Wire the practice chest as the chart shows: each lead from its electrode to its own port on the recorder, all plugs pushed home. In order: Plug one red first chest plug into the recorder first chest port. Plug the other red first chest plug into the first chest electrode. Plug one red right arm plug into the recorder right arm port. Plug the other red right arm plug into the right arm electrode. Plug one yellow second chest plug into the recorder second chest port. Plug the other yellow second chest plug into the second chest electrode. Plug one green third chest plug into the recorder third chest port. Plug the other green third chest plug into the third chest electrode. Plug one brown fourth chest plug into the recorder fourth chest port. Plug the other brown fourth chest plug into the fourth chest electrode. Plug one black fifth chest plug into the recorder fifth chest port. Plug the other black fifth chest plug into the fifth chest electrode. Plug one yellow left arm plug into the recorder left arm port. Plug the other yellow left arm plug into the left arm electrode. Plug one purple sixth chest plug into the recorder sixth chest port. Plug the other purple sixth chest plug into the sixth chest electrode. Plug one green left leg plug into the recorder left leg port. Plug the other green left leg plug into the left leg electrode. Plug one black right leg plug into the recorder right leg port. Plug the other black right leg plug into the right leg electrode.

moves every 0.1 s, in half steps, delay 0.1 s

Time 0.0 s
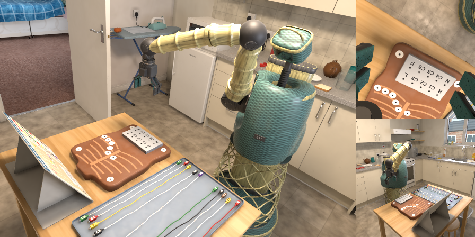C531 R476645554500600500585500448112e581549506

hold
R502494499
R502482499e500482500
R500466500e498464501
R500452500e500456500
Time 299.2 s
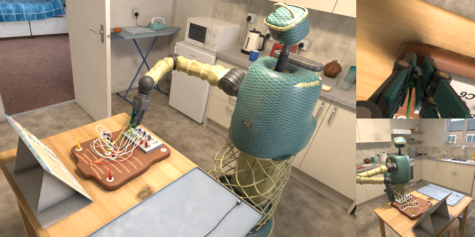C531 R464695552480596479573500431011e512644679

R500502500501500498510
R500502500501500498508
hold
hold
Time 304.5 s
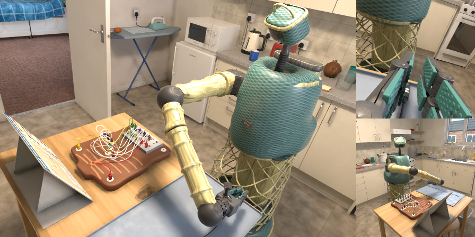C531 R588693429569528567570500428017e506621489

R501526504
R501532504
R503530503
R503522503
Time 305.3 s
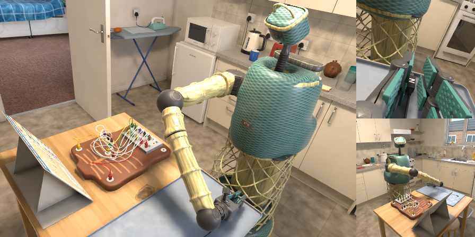C531 R588701430569528567569500428017e507625488

hold
R500500500
hold
R500498500
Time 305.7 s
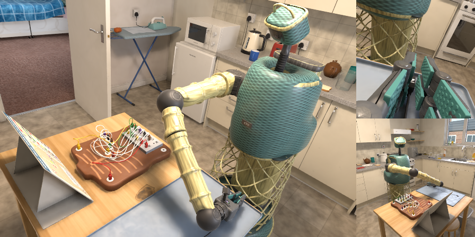C531 R588700430569528567569500428011e507625488

R498494499
R494494495e497504503
R491498492
R491504492
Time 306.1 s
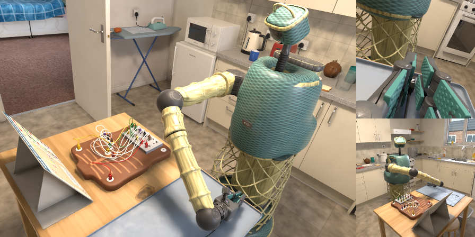C531 R587699429569528567569500428011e506626488

R496506495
R499504498500500500510
R500502500500500500509
R500500500
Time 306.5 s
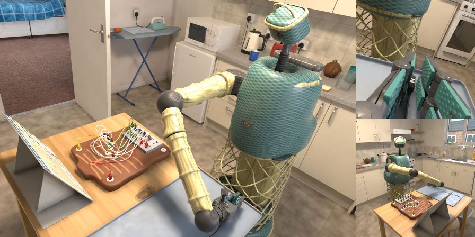C531 R586700428569528567569500428020e507627488

hold
R500500500
R497506497
R494510493
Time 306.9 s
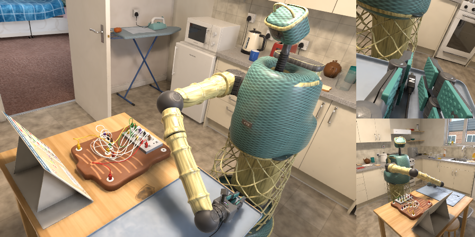C531 R586701428569528567569500428020e507627488

R494514493
R497512497
hold
R500504500500500500490
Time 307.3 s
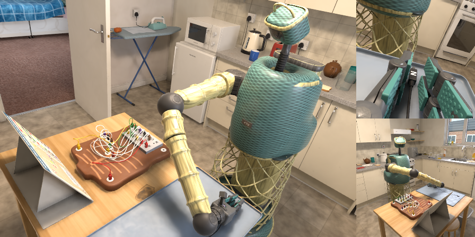C531 R585703427569527567569500428020e508629487

R500504500500502500490
R500504500498502501480
hold
hold
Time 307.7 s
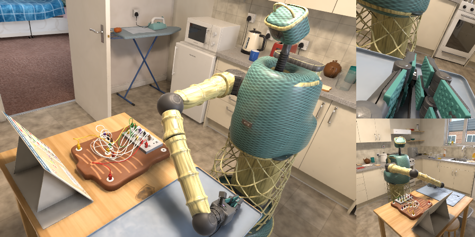C531 R585703427570527566569500427011e507629487

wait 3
R500494500
R500478500
R499450498495498506500
R499428498492498509500e492436515
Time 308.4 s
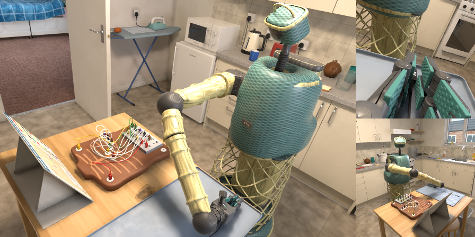C531 R585700427570528566569500427011e507624488

R499408498486498515500e492412521
R498396499483500520500e495390526
R498388499479500523500e504376528
R498390499478498523500e509376533
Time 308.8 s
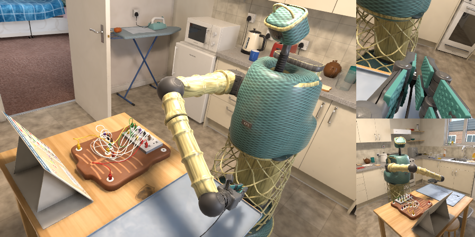C531 R585676427564546561569500428011e506601493

R499390498476498524500e516380535
R499390498476498526500e521382538
R499392498478498523500e526388540
R499392498478498523500e529392544
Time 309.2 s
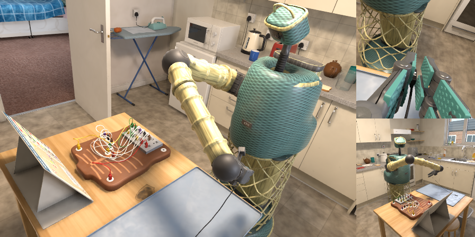C531 R585656426554565553571500429011e510576502

R499396498476498524500e532400547
R499402498476498526500e537404548
R497406497474498526500e539408549
R494410493474498526500e541412548
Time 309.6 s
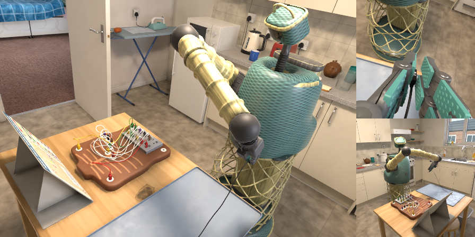C531 R584631426537585538572500430011e518554512

R491416490474498524500e541422547
R485418486474498524500e540432545
R476422476476498524500e538444537
R465424466479500521500e534456525
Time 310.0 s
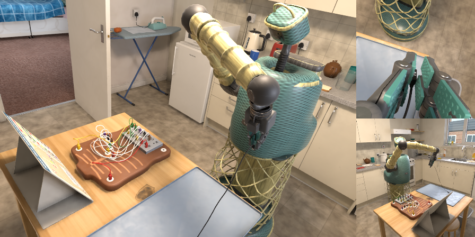C531 R581613423521596521573500431011e526540521

R456428457481500520500e532466516
R453432453481500520500e530474510
R459440458484500517500
R463450465487500514500
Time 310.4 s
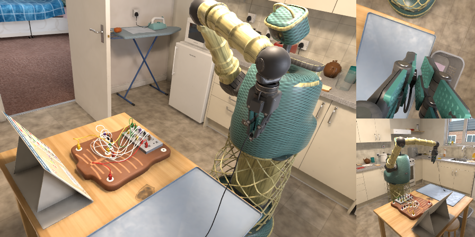C531 R572598413508599508573500431011e533534524

R474464474490500509500
R485478484493500506500
R494492493497500503500
hold
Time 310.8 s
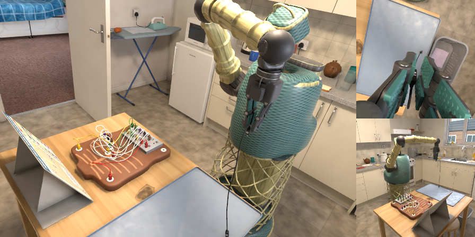C531 R568593409503600503573500431011e535532524

hold
hold
hold
hold
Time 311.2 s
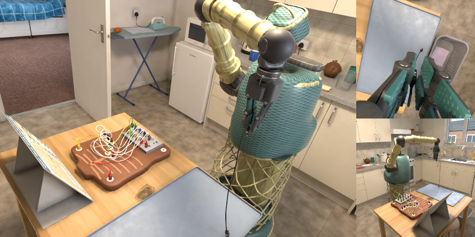C531 R568593409503600503573500431011e535532524

R520496484498500501500
R541494467497500503500e529500471
R555496461497500505500e537500462
R550492463497500503500
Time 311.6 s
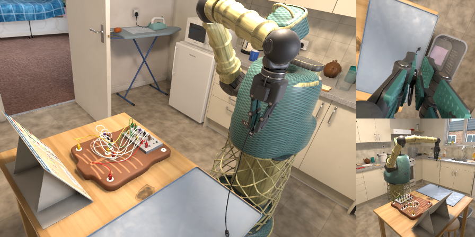C531 R575592404501600501573500431011e541532519

R527468480496500501500
R508440498
R491422519e507484523
R481416535e497482534
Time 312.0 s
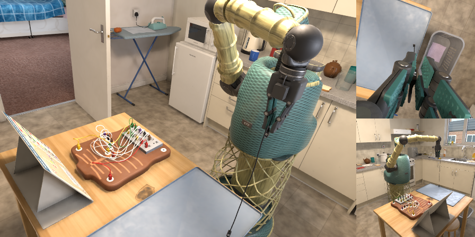C531 R578583402500600500573500431011e545529519

R477416542e495478541
R477422544e495478541
R477442544e491484540
R476462547e486486544
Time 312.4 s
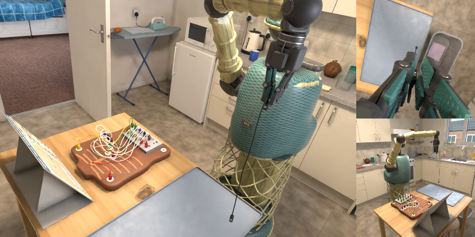C531 R573566411500600499573499431011e544525528

R468488561e470488561
R461510580e456490577
R455520590e450494587
R455522588e450498587
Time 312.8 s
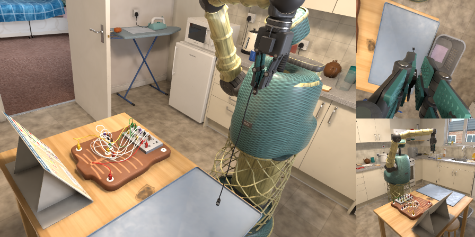C531 R566565425500600499573499431011e535523544

R456522586e454504584
R456522586e456506586
R455520588e459510587
R455518588e461512586
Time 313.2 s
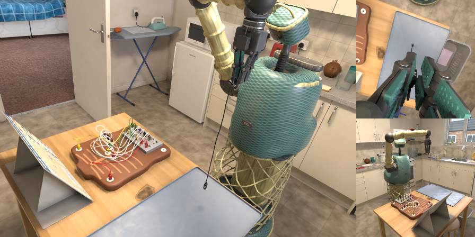C531 R556570444500600499573499431011e525524564

R456520586e464516585
R456522586e466518585
R457522588e467524587
R457520588e469526586
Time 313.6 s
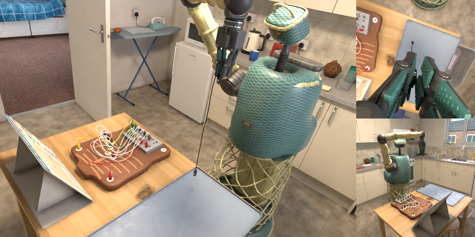C531 R546575463500600499573499431011e517528583

R456520586e471530586
R457520583e474532583
R466520568e480530566
R473520551e483524551
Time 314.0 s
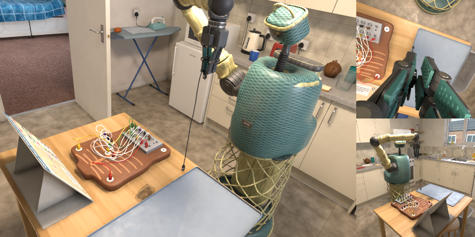C531 R536580483501600499573499431011e511535601

R479520542e487522541
R480520539e487522541
R479522543e487526541
R478522540e488526539
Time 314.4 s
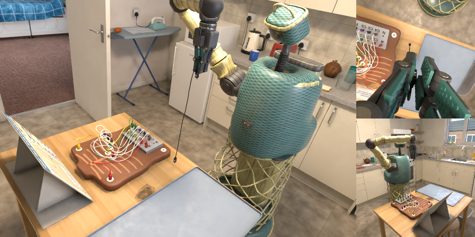C531 R531584491500600500573499431011e508540610

R483526520e490518522
R488530495e489510499
R485542471e486506475
R476550453e482504459
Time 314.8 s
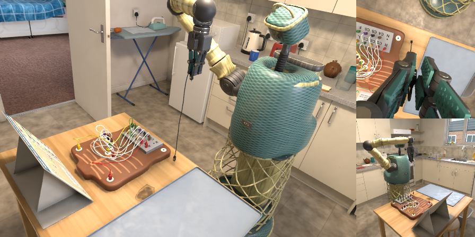C531 R528590494501600500573499431011e505544611

R466546433e481500441
R461542417e483500426
R457538410499500502500e483502421
R455538411497500503500e484504423
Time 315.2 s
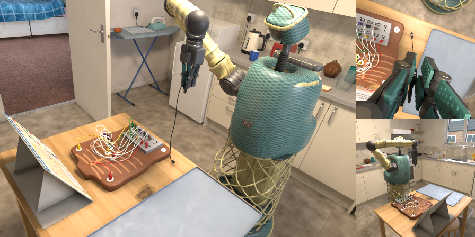C531 R519601477501600501573500431011e502544596

R450538414495500506500e486508429
R447538418493500506500e487512433
R445536418492500507500e486514437
R445536418492500507500e487514435
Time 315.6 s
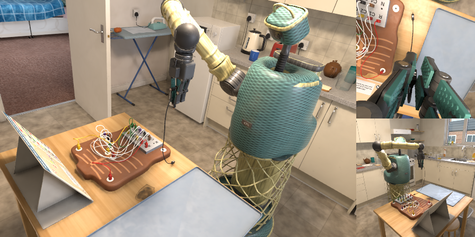C531 R508610459497600497573500431011e499546580

R445538418493500506500e489518434
R448536421493500506500e490520436
R456528436493500506500e491516448
R470518455
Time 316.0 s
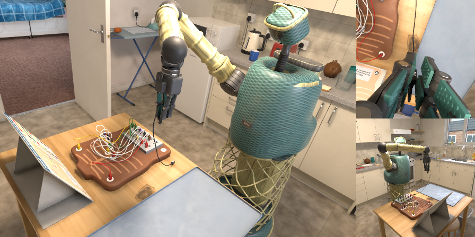C531 R497617443494600494573500431011e496550566

R485508477
hold
hold
hold
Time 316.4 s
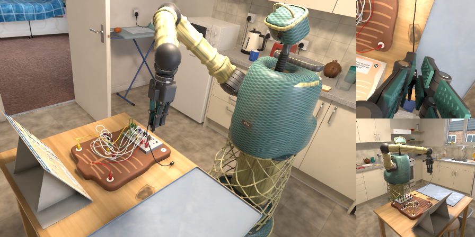C531 R495619440493599493573500431011e496551564

hold
hold
R501508510498500501500
R500518527
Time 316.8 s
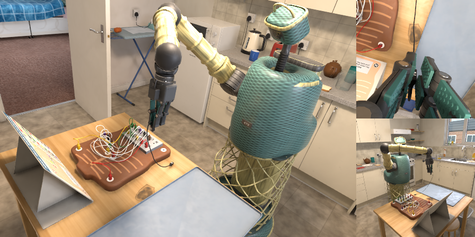C531 R495619440493599492573500431011e496551565

R499532548497500503500
R499546567497500503500e484514567
R502556579497500503500e481520578
R501558583497500503500e482522582
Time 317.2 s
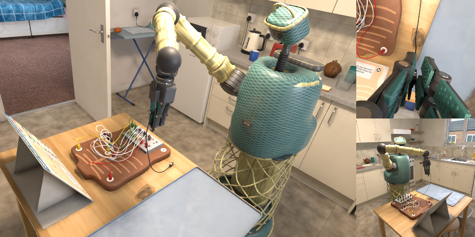C531 R495627451491599490573500431011e493553578

R502558585497500505500e485522584
R502558585497500505500e489526582
R500560585497500503500e491530584
R499560584497500503500e491534584
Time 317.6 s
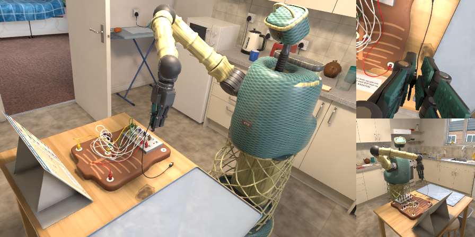C531 R495642472487598486573500431011e490559597

R501560583497500503500e491536584
R502562585497500503500e493540583
R501560583497500503500e497544582
R500560579497500505500e499548582
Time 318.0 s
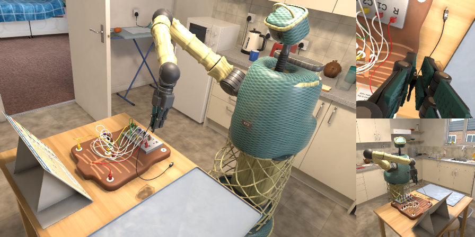C531 R494654488485597483573499431011e488568616

R502558572497502505500e499550575
R503558568497502503500
R501556560497500503500
R500550552
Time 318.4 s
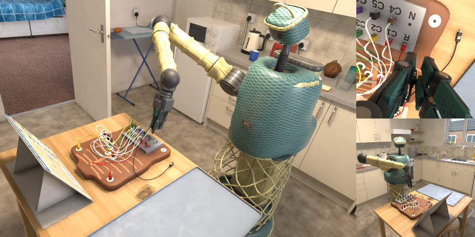C531 R495666504482596480572499431011e489579631

R501536539499500502500
R501522525
R501510510
hold
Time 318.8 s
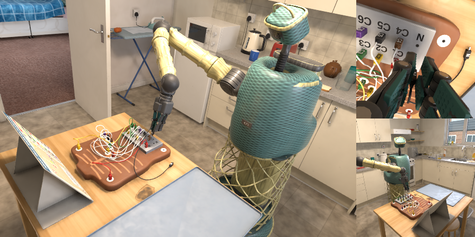C531 R494674511481596479572499431011e489585638

R502500499
hold
hold
hold
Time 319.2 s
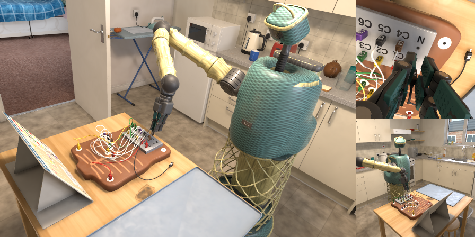C531 R494674512481596479572500431011e489585638

R502510501
R507524504
R510540507e491520498
R512546507e490518495
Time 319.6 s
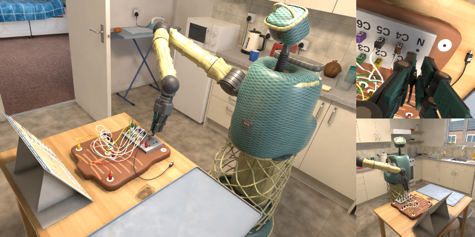C531 R496679513481596480572500431011e488587637

R508542506e491516492
R505534503e491512492
R502528501e493510492
R502524501e495506491
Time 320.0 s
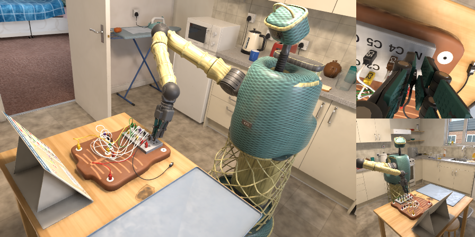C531 R497686513481596480572500431011e486589636

R502524499e493508492
R502528499e492510488
R500530500e493508490
R500532500e492508488
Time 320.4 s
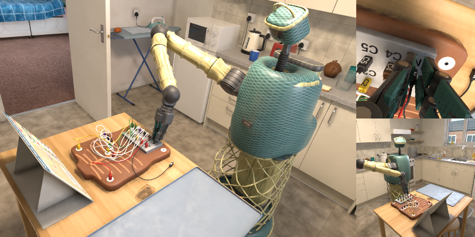C531 R497689514479595478572500431011e486591636

R500526500e494504485
R500514500e497500488
R502504499e498498492
R501498498
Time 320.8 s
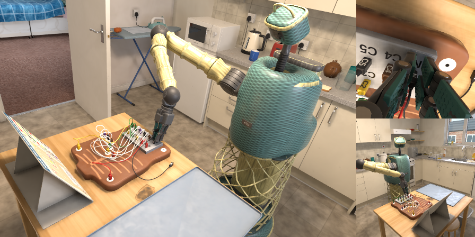C531 R497690514480596478572500431011e486591636

hold
R502498499502500499500
R502498499
hold
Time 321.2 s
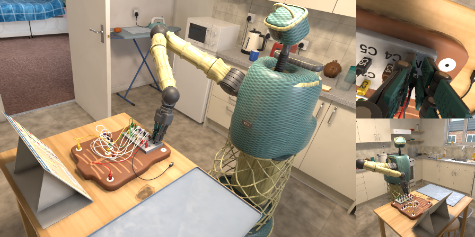C531 R497690513480596480572500431011e486590635

R502498499500500500510
R502498499500500500508
hold
hold
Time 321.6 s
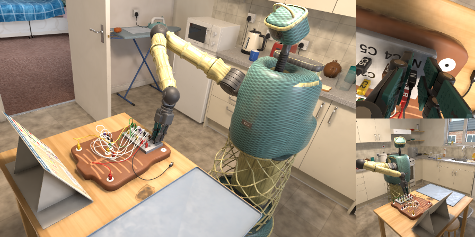C531 R497690513480596480572500431019e486590635

R500498500
R502488499
R502476501
R504462501505498496500
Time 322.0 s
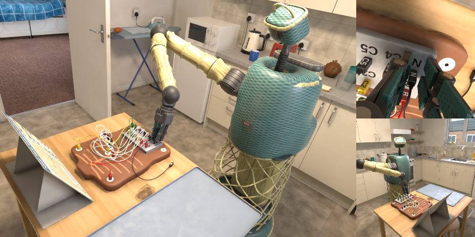C531 R497688514481596480572500431019e486589636

R505450496510496491500
R505446490516496485500
R507448488523496479500e498456457
R508452485526494476500e495456441
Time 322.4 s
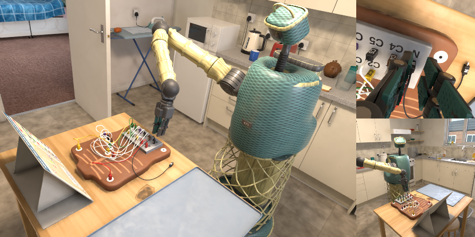C531 R498676512491599490574500433019e487581631

R507456481528492475500e493458431
R510468476528492475500e489462420
R513482471529492477503e485468406
R514498469531492477500e481478399
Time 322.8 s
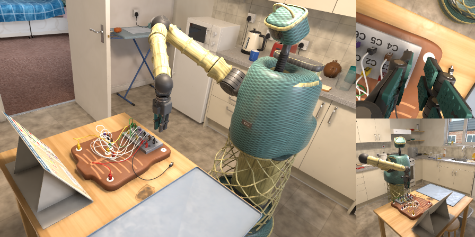C531 R500669508509599511578500438022e485573615

R515510466531494477503e479490393
R515516464529494477500
R515518464529494479500
R517518464529494479500
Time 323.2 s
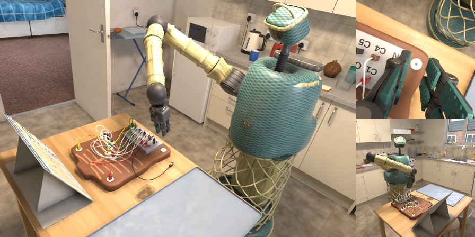C531 R503672501523592531581500441025e482572591

R518518461531492478503
R516518462531492478500e489528391
R516520462529494479500
R516522462530494481500
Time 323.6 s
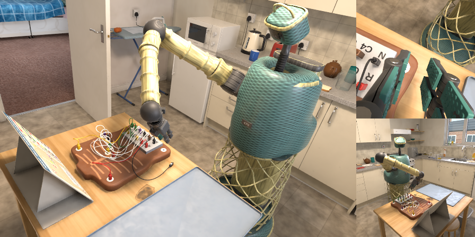C531 R507676493534578552584500445028e480577568

R516522462532492480504
R518522461532492480500e503546395
R518522461532494482500
R517526466530494483500e519538394
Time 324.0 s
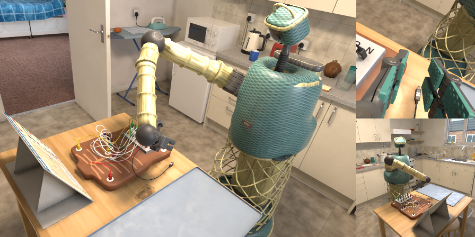C531 R510680485541558570586500450032e481586544

R518532470530494483500e529532392
R515540481529496483500e532528401
R510546493525496486503e531528414
R504540501518498491500e524524439
